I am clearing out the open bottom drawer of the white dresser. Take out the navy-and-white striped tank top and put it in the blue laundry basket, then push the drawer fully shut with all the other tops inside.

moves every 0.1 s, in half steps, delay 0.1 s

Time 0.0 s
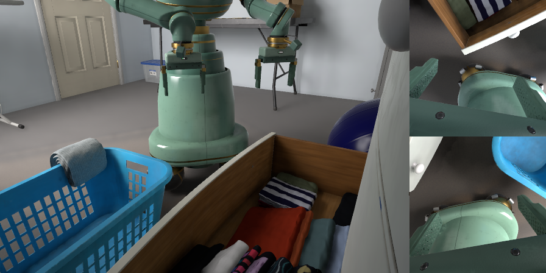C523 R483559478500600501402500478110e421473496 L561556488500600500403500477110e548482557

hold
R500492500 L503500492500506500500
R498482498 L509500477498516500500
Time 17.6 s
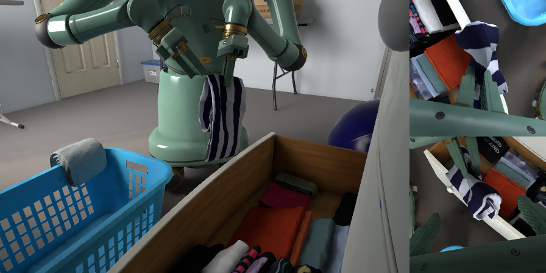C523 R497539444564577500527477407110e392508462 L515547447483594472472522593010e576533496

R551558501
R545552504
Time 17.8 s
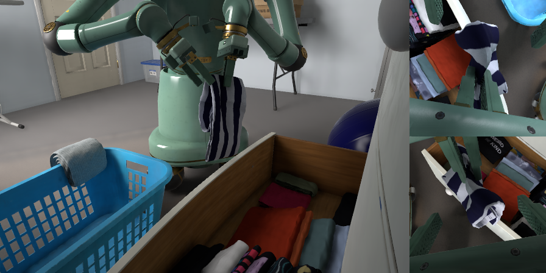C523 R502545444564577501528477407110e397514462 L515547447483595472472522593010e576533496

R535540503
R520522501
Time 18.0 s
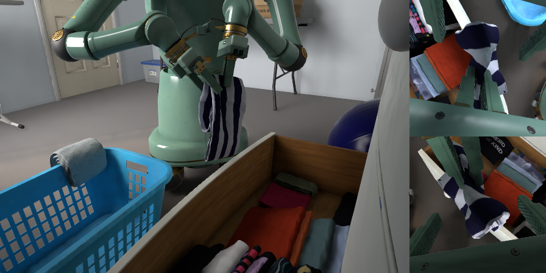C523 R507550444564577501528477407110e402518463 L515547447483594472472522593010e576533496

hold
hold
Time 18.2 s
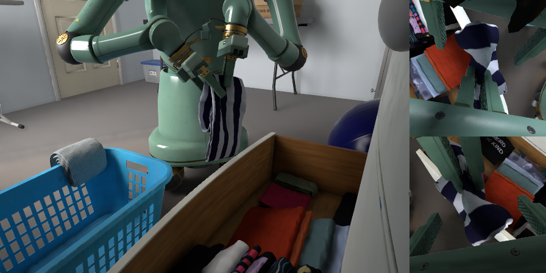C523 R509552444564577500528477407110e404520463 L515547447483594472472522593010e576533496

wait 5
R498498500500500500460
R498498500500500500460
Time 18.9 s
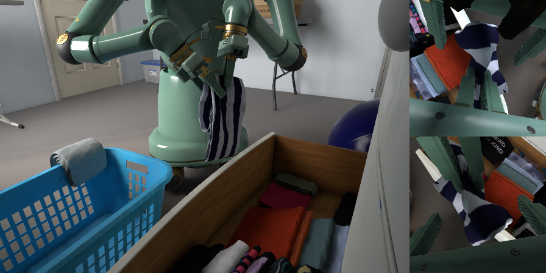C523 R509552444564577500528477407110e404520463 L515547447483594472472522593010e576533496

R500498500500500500460
R500498502500500500460
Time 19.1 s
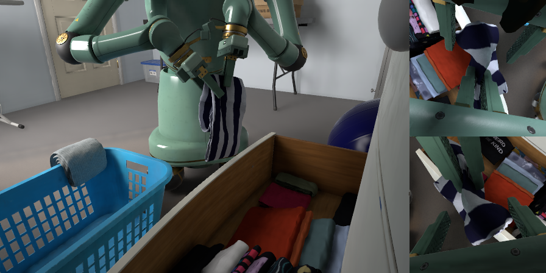C523 R508552444564577500528477407070e404520463 L515547447483594472472522593010e576533496

R500498502500500500460
R500498502500500500490
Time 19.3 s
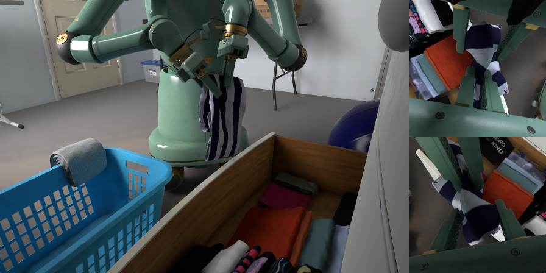C523 R508552444564577500528477407035e404520463 L515547447483595472472522593010e576533496

R500500502500500500490
R500500502500500500490
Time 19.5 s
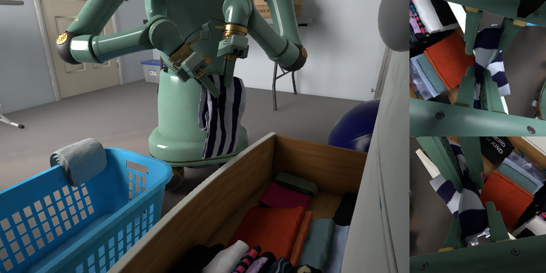C523 R508552444564577500528477407025e404520463 L515547447483595472472522593010e576533496

R500498500500500500492
R500498500500500500492
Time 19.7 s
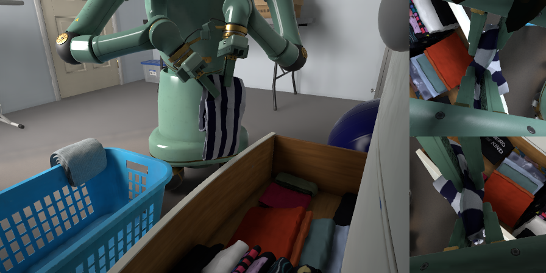C523 R508552444564577500528477407016e404520463 L515547447483595472472522593010e576533496

R500498500500500500494
R500500502500500500494
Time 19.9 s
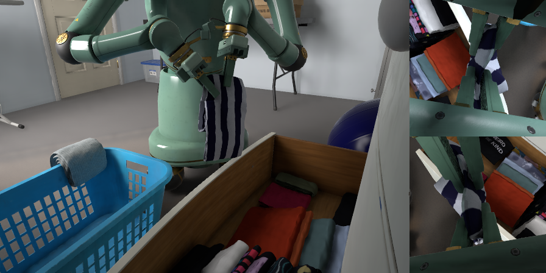C523 R508552444564577500528477407013e404520463 L515547447483594472472522593010e576533496

R500498502500500500494
hold
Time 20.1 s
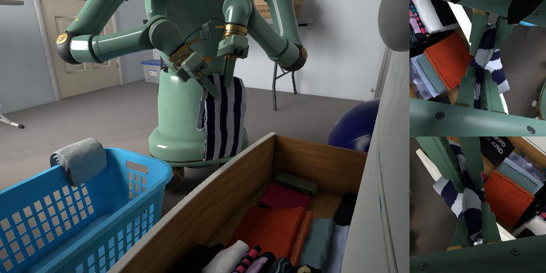C523 R508552444564577500528477407012e404520463 L515547447483594472472522593010e576533496

R500498500
hold
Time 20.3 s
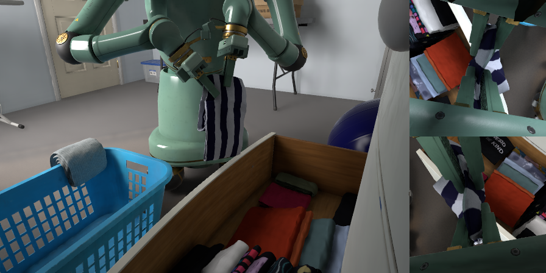C523 R508552444564577501528477407012e404520463 L515547447483595472472522593010e576533496

hold
hold
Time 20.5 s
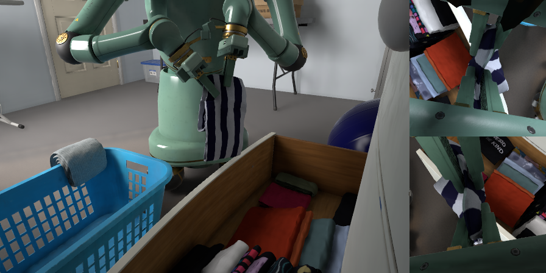C523 R508552444564577501528478407012e404520463 L515547447483594472472522593010e576533496

hold
hold
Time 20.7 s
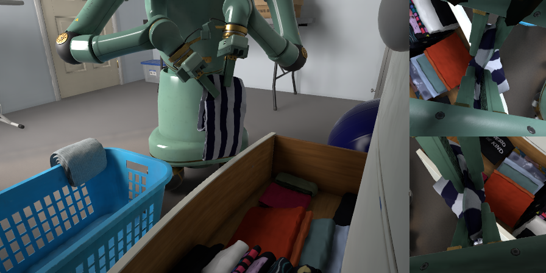C523 R508552444564577501528477407012e404520463 L515547447483594472472522593010e576533496

hold
hold
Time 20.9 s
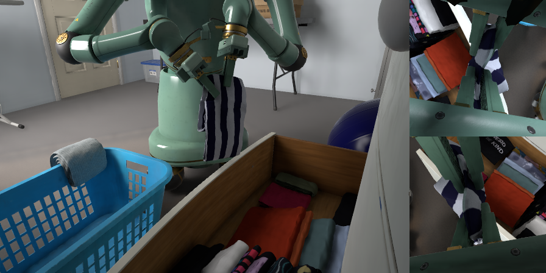C523 R508552444564577501528477407012e404520463 L515547447483594472472522593010e576533496

hold
hold
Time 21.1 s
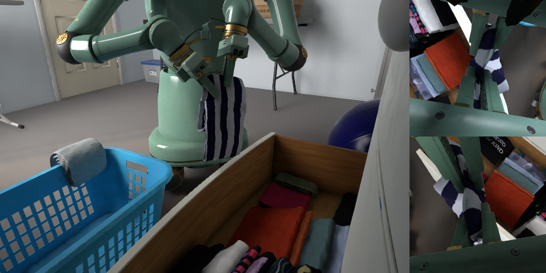C523 R508552444564577501528477407012e404520463 L515547447483594472472522593010e576533496

hold
hold
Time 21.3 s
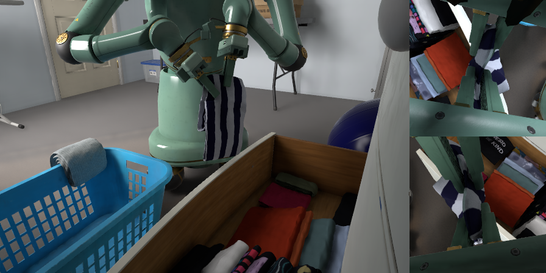C523 R508552444564577501528477407012e404520463 L515547447483594472472522593010e576533496

hold
hold
